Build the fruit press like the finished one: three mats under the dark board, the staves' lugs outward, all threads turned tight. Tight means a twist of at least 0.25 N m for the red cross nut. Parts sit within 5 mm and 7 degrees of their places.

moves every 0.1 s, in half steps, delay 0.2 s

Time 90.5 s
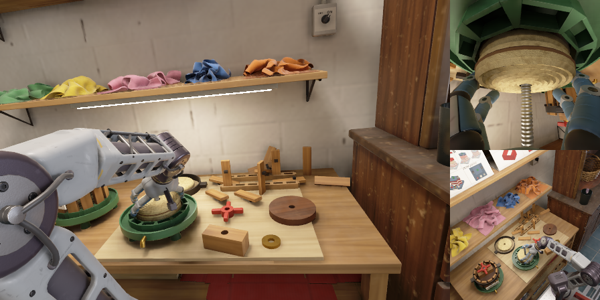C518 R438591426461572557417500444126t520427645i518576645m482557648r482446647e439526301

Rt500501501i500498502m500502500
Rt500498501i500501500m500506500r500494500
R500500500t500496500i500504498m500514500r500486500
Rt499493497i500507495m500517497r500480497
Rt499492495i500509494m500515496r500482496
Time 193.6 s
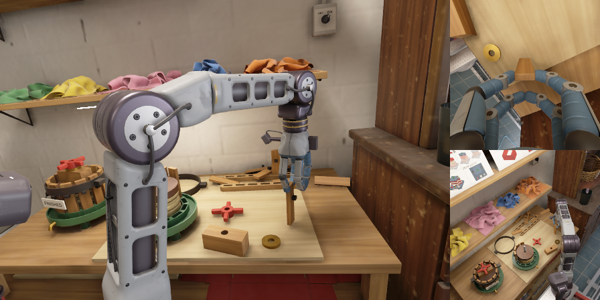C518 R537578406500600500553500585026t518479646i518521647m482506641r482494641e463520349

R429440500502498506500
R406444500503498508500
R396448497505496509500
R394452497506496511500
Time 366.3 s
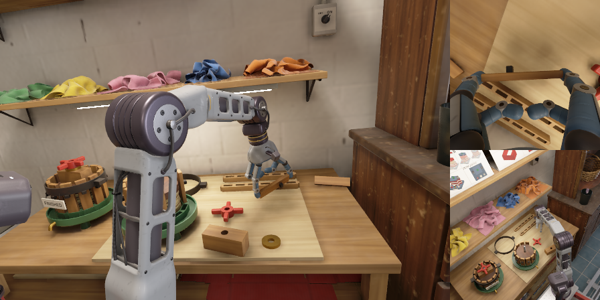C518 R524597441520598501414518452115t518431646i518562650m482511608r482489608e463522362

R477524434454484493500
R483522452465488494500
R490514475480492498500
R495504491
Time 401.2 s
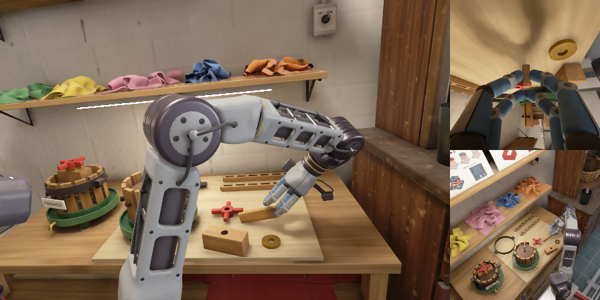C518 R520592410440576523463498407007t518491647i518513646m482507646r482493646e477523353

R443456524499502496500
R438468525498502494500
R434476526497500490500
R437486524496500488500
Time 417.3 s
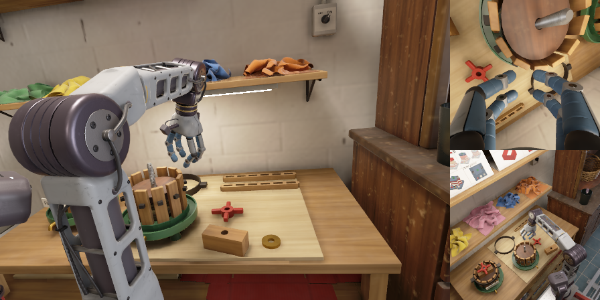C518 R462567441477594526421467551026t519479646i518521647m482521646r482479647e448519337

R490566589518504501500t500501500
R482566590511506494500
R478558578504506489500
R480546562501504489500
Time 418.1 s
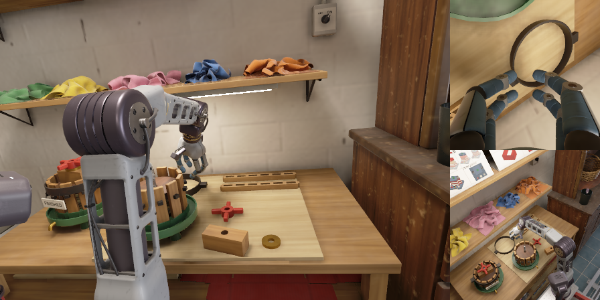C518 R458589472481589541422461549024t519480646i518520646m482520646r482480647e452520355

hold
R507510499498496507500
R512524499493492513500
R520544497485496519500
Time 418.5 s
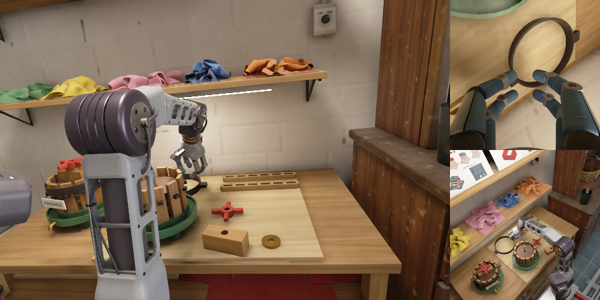C518 R458589472481589541422461549024t519480646i518520646m482520646r482480647e452520355

R520554497476502521500
R506550501471506505500
R485538507469502486500
R478528507475500481500
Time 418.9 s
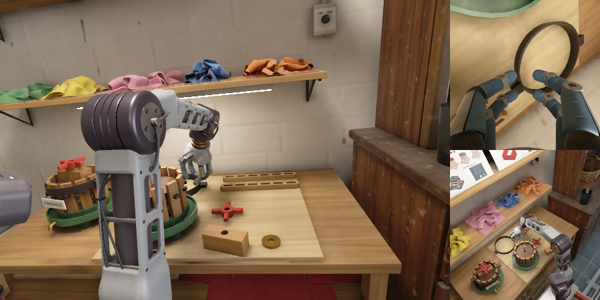C518 R462598471469590530426458553024t519480646i518520646m482520646r482480647e456522365

R487530505485500487500
R494530502
R497530500498500497500
R499518498
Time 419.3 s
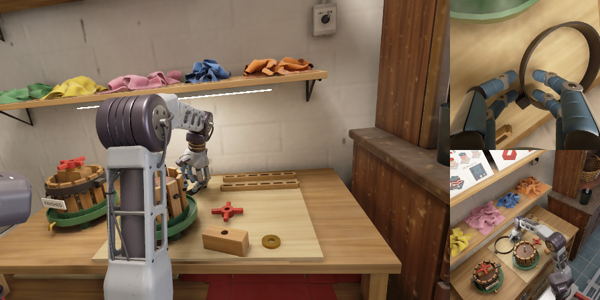C518 R459604472479597516423474558024t519480646i518520646m482520646r482480647e455524372

R500506500
hold
hold
R500502500i500499500m500499500r500502500
Rt500504500i500495500m500496500r500505500
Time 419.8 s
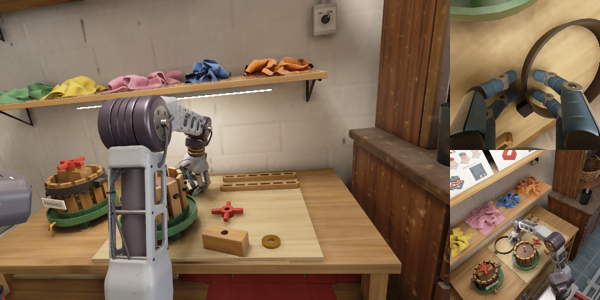C518 R459607471480597515423475559024t519480646i518520646m482520646r482480647e455524373

R500502500
Rt500504500i500495500m500496500r500505500
Rt500504500i500495500m500496500r500505500
Rt500504500i500495500m500496500r500505500
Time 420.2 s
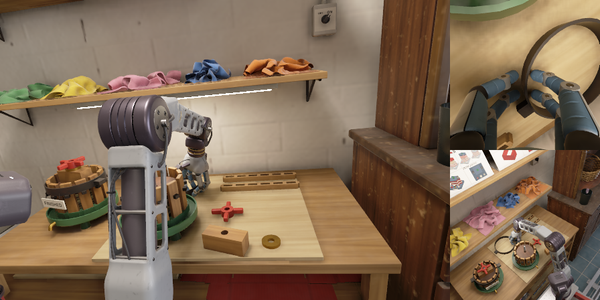C518 R459608471480597515423475559016t519484646i518516647m482517646r482484647e455524373

Rt500504500i500495500m500496500r500505500
Rt500504500i500495500m500496500r500505500
Rt500504500i500495500m500496500r500505500
Rt500504500i500495500m500496500r500505500
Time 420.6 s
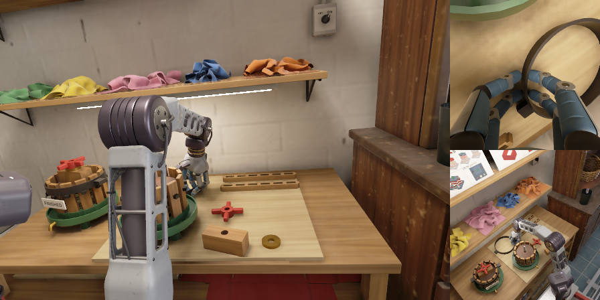C518 R459608471480597515423475559005t519489646i518510647m482512646r482490647e455524373

Rt500504501i500499500m500496501r500502500
Rt500499500i500500499m500495500r500500499
Rt500513493i500478488m500480489r500522488
Rt500526482i500459471m500462472r500540471
Rt500535473i500450455m500453456r500549455
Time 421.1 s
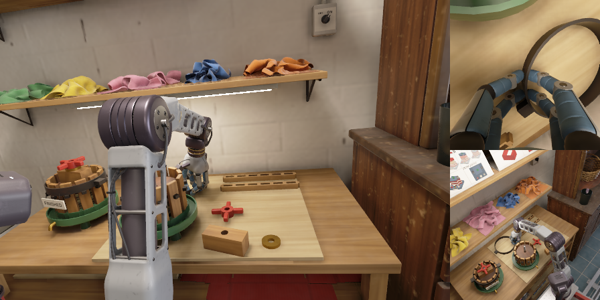C518 R459608472480597515423475559000t519492646i518508646m482508647r482493646e455524373

Rt500534475i500452457m500454458r500548457
Rt500532476
Ri500452457
Rm500454458
hold
R498496501
hold
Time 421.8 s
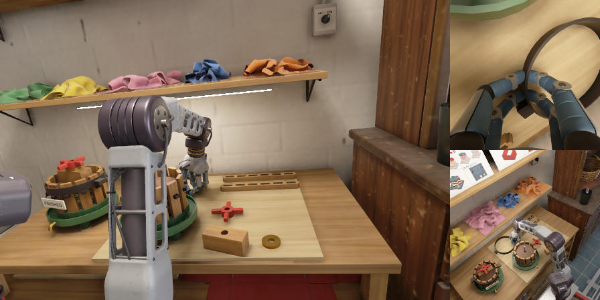C518 R459608471481597515423475559000t519495644i518507646m482507646r482495646e455524373

R500496500
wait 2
R502480499506500508500
R505462496512502516500
R518440484515514526500t499531477m500453456r500547458
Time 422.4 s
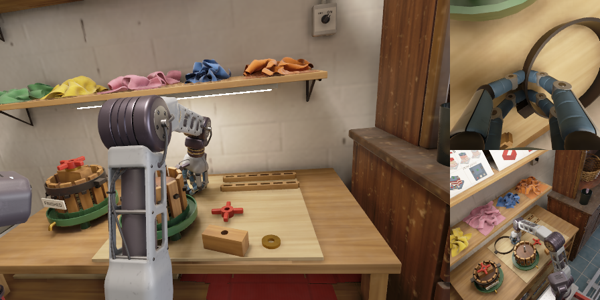C518 R459608472480597515423475559000t519495644i518507646m482507646r482495646e455524372

R531428471516526533500
R541414458515534542500t499530478i500451455m500452454
R543410448513536546500
R540408441507532545500
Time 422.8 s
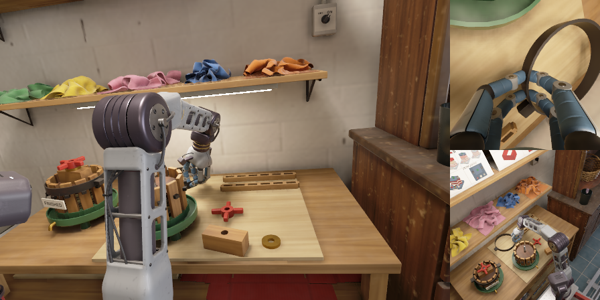C518 R462596468466590527436457564000t518495644i518507646m482508647r482494646e456521361

R529410437504524540500
R514416431498512530500
R502420425494502518500
R487426419491492502500
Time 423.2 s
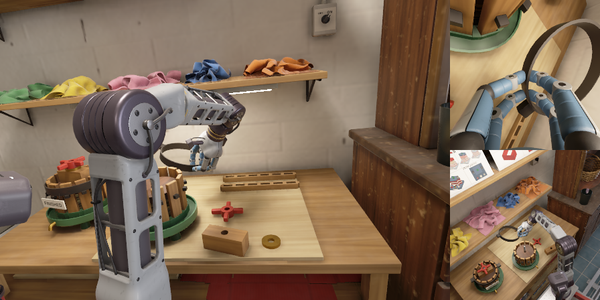C518 R469577456449577539465440572000t518495644i518507646m482508646r482494646e455519349

R476432414490484487500
R468438411493478478500
R467444409495474471500
R467448406500470467500t500530479
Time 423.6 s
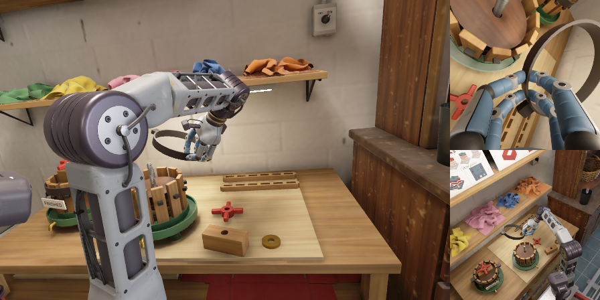C518 R466563439449580530460447575000t518495644i518507646m482508646r482494646e449519339

R467452406503468465500
R469464408505470464500
R473480417504474466500
R484514447504482479500
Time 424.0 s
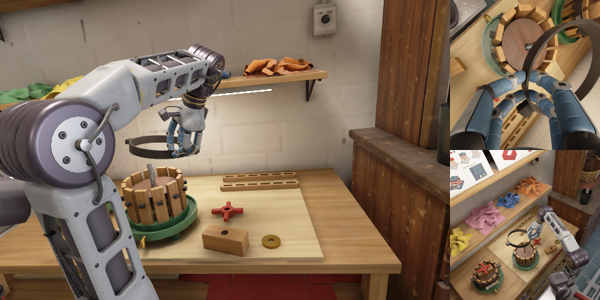C518 R460554420464591521435460564000t519495644i518507646m482508646r482494646e441520323

R493544478502490493500m500452452
R499560496
R499552498501500502500
R500530500
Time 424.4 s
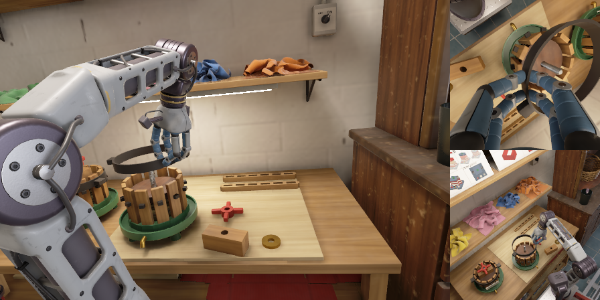C518 R457559410475595519423469556000t519495644i518507646m482508646r482494646e439522314

R500510500
hold
Rt500529480
hold
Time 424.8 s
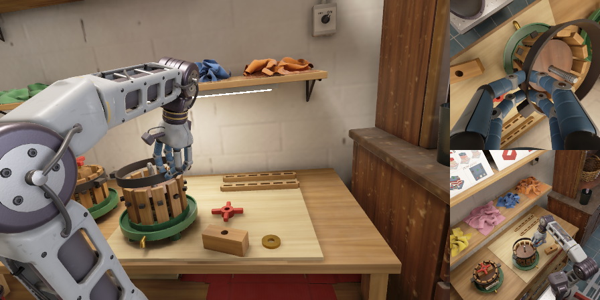C518 R457565410476595519423469556000t519495644i518507646m482508646r482494646e439522313

R500496500502500503500
R499500498504502505500
R499508496508504507500
R499514496508506507500
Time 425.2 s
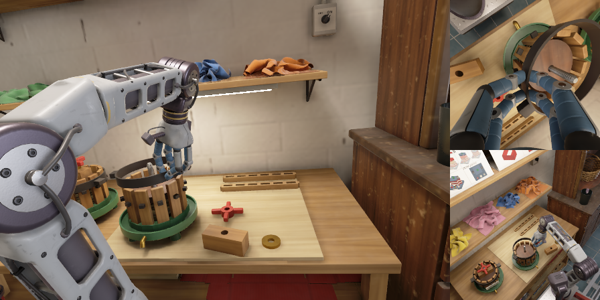C518 R457565410475595519423469556000t519495644i518507646m482508646r482494646e438522313

R500512497
R499510498
R500510500503500500500
R500506500t499529481m500452451r500547459
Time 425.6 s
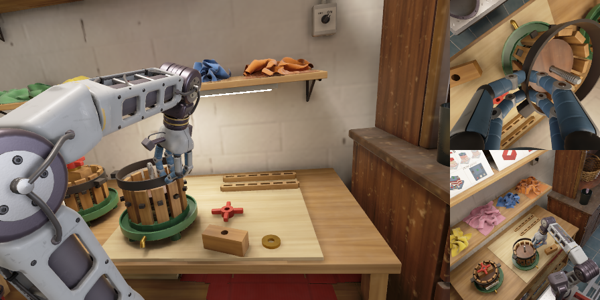C518 R457568410474594522426466558000t519495644i518507646m482508646r482494646e437523311

R500502500501500502500
hold
hold
hold
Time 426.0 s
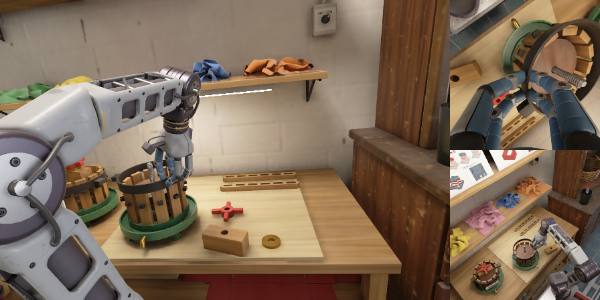C518 R457569410475594522426466558000t519495644i518507646m482508646r482494646e437523310

hold
R500498500
hold
hold
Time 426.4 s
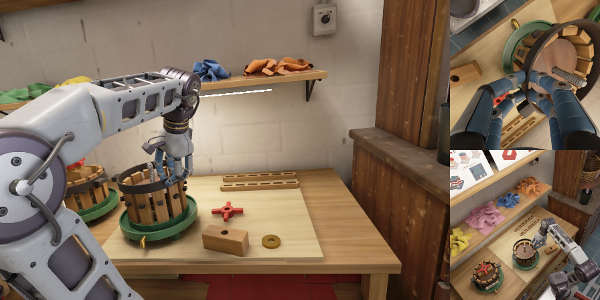C518 R457569410475594522426467558000t519495644i518507646m482508646r482494646e437523310

hold
R498498501499500498500m500452450
R498498501496500495500
R496498501495500494500
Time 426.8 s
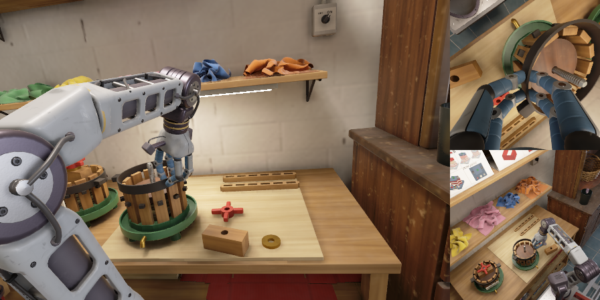C518 R457570410476595522425468558000t519495644i518507646m482508646r482494646e437523310

R496498501497500492500
R496498501497500492500
R497498502495500494500
hold
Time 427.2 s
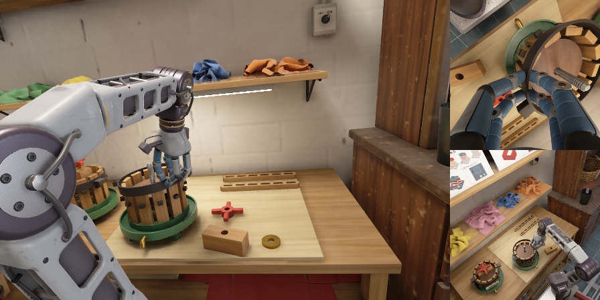C518 R456570410482597517423475559000t519495644i518507646m482508646r482494646e440523311

hold
Rm500452449
hold
R500500500500500500500t500522487i500459469m500458464r500538472
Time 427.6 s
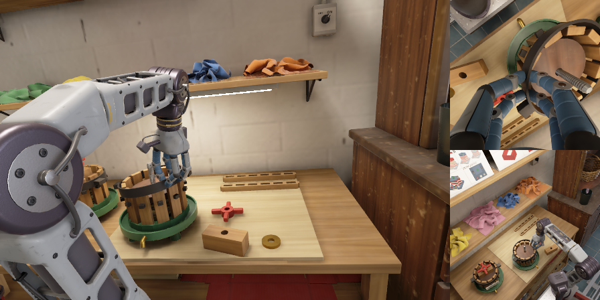C518 R456570410484598515423478560000t519495644i518507646m482508646r482494646e441523311

Rt500508496i500484492m500483491r500515493
Rt500499500i500500501m500500501r500500501
Ri500501500m500501500r500499500
hold
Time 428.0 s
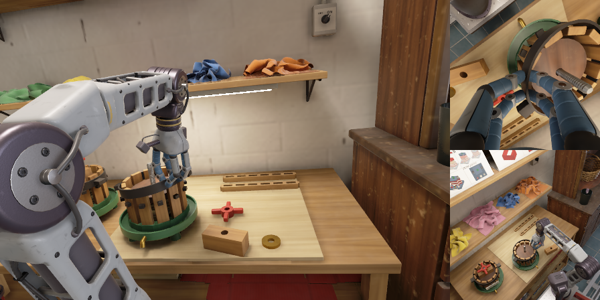C518 R456570410485598515423479560000t519494645i518508647m482509647r482494646e442522312

Rt500500499i500500499m500500499r500499499
Rt500497500i500503499m500503499r500496499
Rt500491502i500508500m500507500r500491501
Rt500491502m500507500
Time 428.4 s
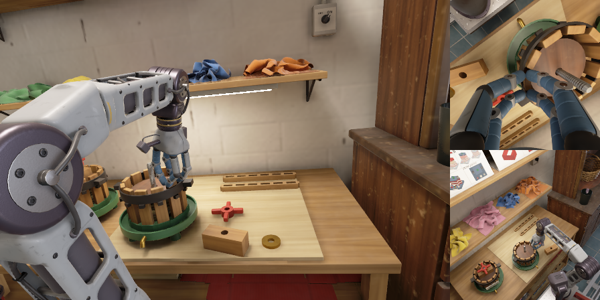C518 R456570410485598515423478560001t519493644i518510647m482510646r482492646e441522311

Rr500494501
hold
Rr500498500
R500496500t500499500
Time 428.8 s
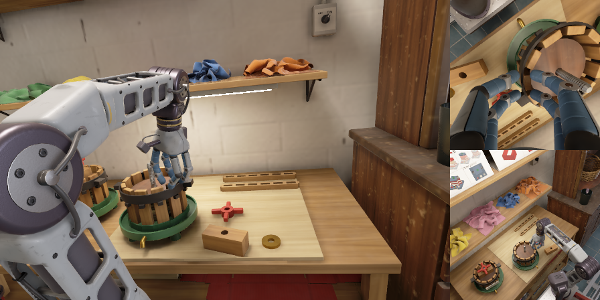C518 R456570410484598515423478560017t519484646i518517647m482517647r482484647e441523311

R500478500
R500462500
R500470500
R500488500
hold
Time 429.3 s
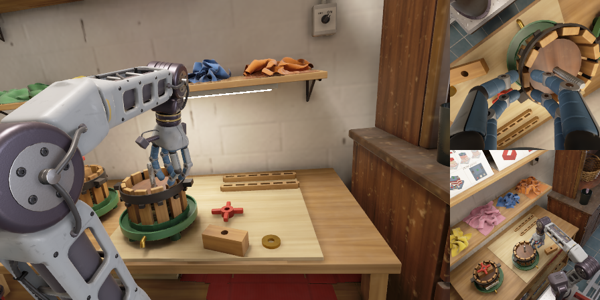C518 R456565410485598515423478560018t519483646i518517647m482517647r482483647e441522312

hold
R519504488496514501500t500498500i500502500m500502500r500498500
R539508475491530502500t500495500i500506500m500506500r500495500
R560514463484550502500t500491500i500509500m500509500r500491500
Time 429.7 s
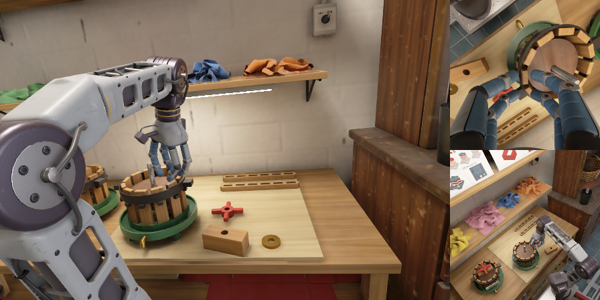C518 R456564410485598515423478560018t519483646i518517647m482517647r482483647e441522312

R571522457481566502500t500490500i500511500m500511500r500489500
R576540458480576500500t500489500i500512500m500511500r500488500
R572556462482578499500t500489500i500512500m500512500r500488500
R565568467482578496500t500491500i500510500m500510500r500490500
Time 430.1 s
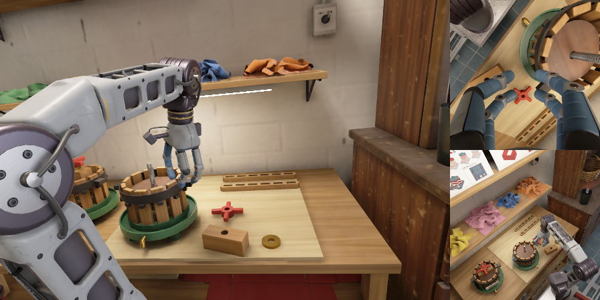C518 R469568402488599510452485586038t519473646i518526647m482526647r482474647e436523314

R559574469484578495500t500494500
R551574471485578491500
R542572472489574489500
R531562478493558491500
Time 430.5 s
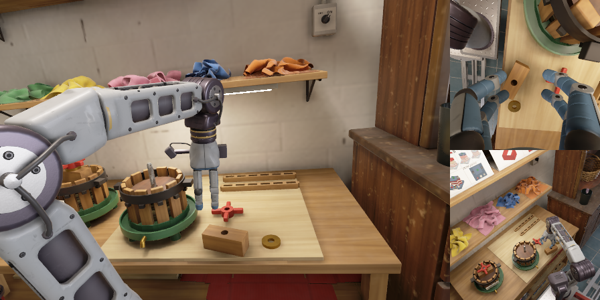C518 R482582396493600504505497600059t519463646i518537647m482537647r482463647e433522317

R520550487495538494500
R508528494498518497500
hold
R500500500
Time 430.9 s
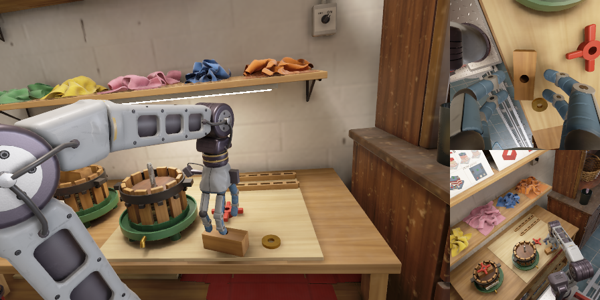C518 R488594392499600500540501591060t519462646i518538647m482538647r482462647e432522317

hold
R500504500
R500518500499500498500
R500534500500502497500
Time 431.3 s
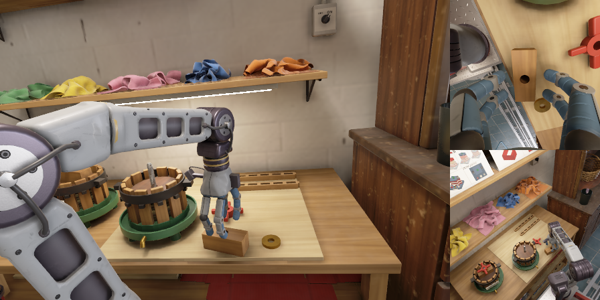C518 R488595392499600500541500591060t519462646i518538647m482538647r482462647e432522317

R499540498
R499536498
R500522500
hold
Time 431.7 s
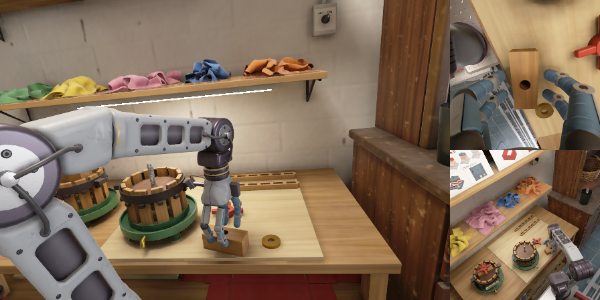C518 R488602391501600500542500591060t519462646i518538647m482538647r482462647e433522317

hold
Rt500502500i500498500m500498500r500502500
Rt500505500i500495500m500495500r500505500
Rt500508500i500491500m500491500r500509500
Rt500510500i500489500m500489500r500511500
Rt500511500i500488500m500488500r500512500
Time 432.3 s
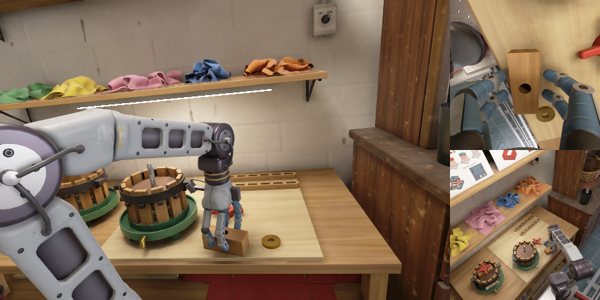C518 R488603391501600500542500591054t519465646i518535647m482535647r482465647e433522317

Rt500512500i500488500m500488500r500512500
Rt500506498i500490497m500491497r500510497
Rt500518493i500471488m500472489r500528489
Rt500530486i500456476m500456477r500543477
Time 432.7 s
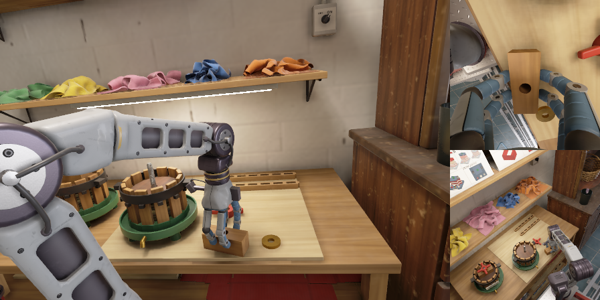C518 R488603391501600500542500591040t519473648i518528648m482528648r482472648e433522317

Rt500533484i500453474m500454474r500546474
R500496500
R500480500i500454475
R498458501500498500500m500455475r500545475
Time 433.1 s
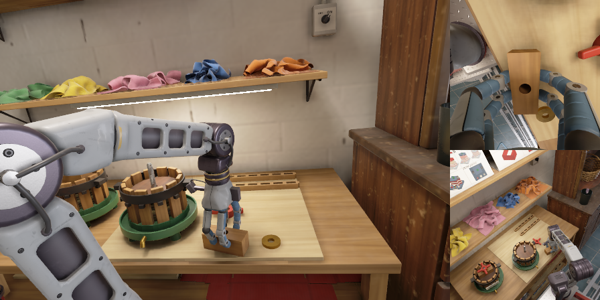C518 R488603391501600500542500591037t519474646i518527647m482527646r482474646e433522317

R488432504500492500500
R477412510499484498500
R464402515499476498500
R453404521500470500500
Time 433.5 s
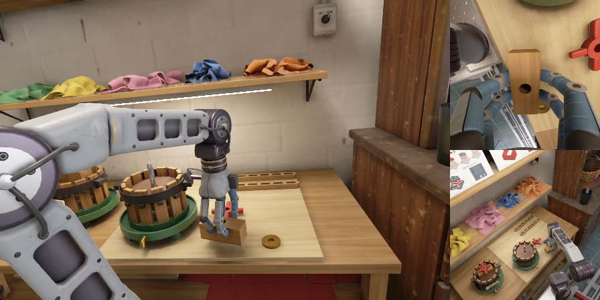C518 R486590392501600500537500593037t519474646i518527647m482527646r482474646e433523315

R444408526501470502500
R441412531502470506500
R437418536502474509500
R435422540501480512500
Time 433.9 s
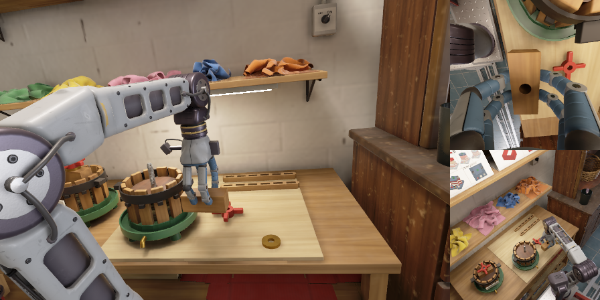C518 R475571397501600501517499599037t519474646i518527647m482527646r482474646e437523312

R432430546500486510500
R428436551500490510500
R422446556
R418454561500500503500
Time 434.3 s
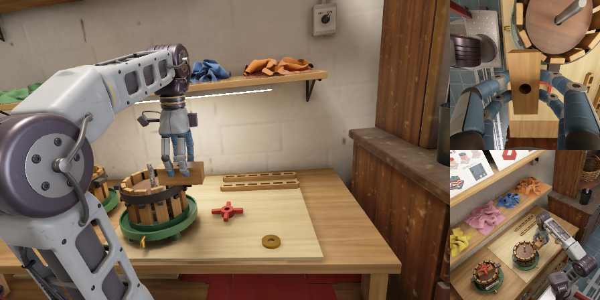C518 R461556406494600501505500600037t519474646i518527647m482527646r482474646e444521319

R415466564499504496500
R418478564498508491500
R432494553498508491500
R451506538501506494500
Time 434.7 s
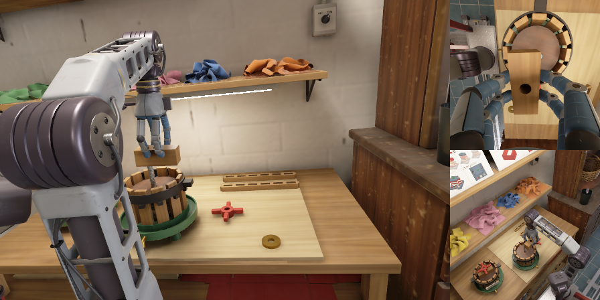C518 R445549419497600500507500600037t519474646i518527647m482527646r482474646e449519331

R475508520500504497500
R491504507
hold
hold
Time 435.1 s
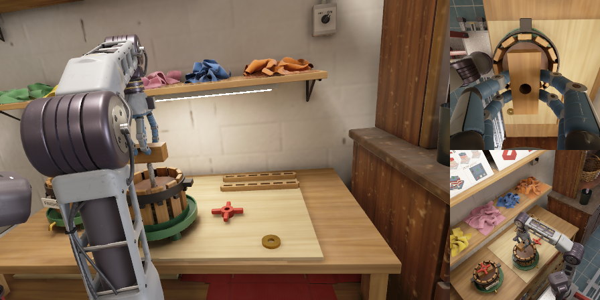C518 R438550424500600499511501599037t519474646i518527647m482527646r482474646e449519337

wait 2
R504508499
R507516499
R504522499
R502524499
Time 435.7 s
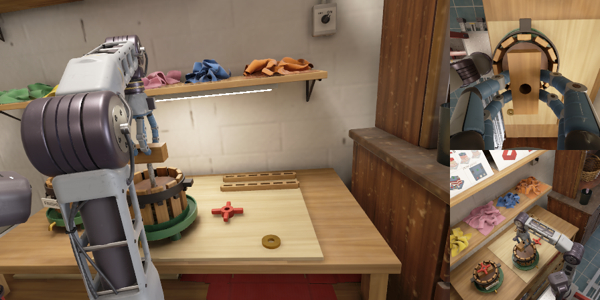C518 R439551424500600499511501599037t519474646i518527647m482527646r482474646e449519336

R500536500
R500548500
R500558500
R502560499
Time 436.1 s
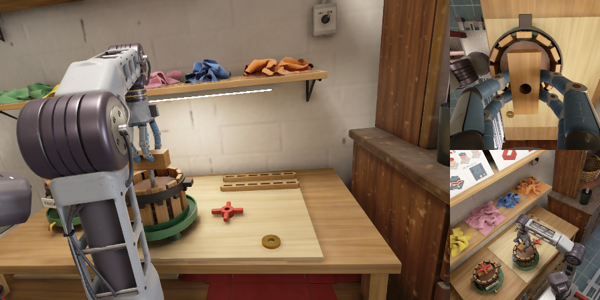C518 R439557424500600500511500599037t519474646i518527647m482527646r482474646e450519334

R502550499
R499534498
R499516498
hold
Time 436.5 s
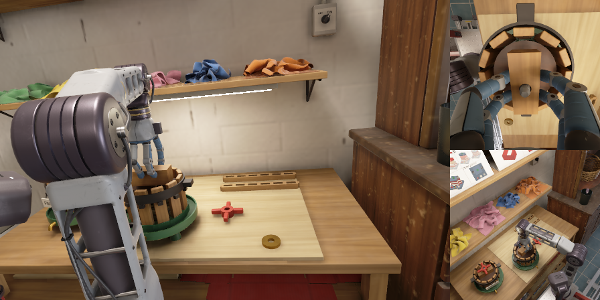C518 R439568424500600499511501599037t519474646i518527647m482527646r482474646e450519332

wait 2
Rt500517494i500474491m500475491r500525491
Rt500499500i500499500m500499500r500501500
Ri500501500m500501500r500500501
Rr500499500
Rt500501500
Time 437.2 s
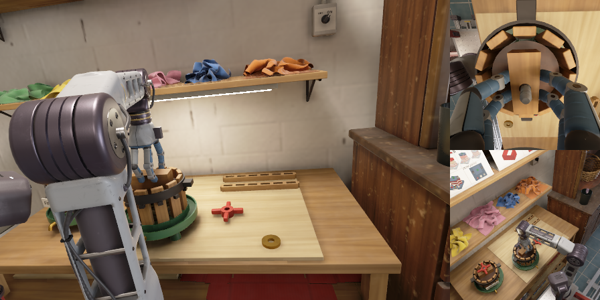C518 R439570423500600500511500599040t519472646i518528647m482528646r482472647e450519332

Rt500500499i500500499m500501500
Rt500496500i500504500m500504500r500496500
Rt500492500i500509500m500508500r500492500
Rt500492501i500508500
Rt500496501i500504500m500504500r500496500
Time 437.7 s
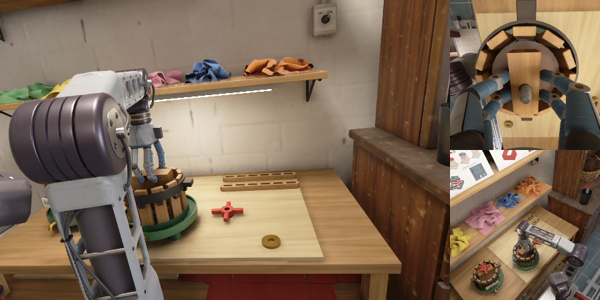C518 R439570423500600500511500599049t519468646i518532647m482532647r482468647e450519332

Rm500501500
Rt500501500i500499500
R498488501
R500462503
R501444502
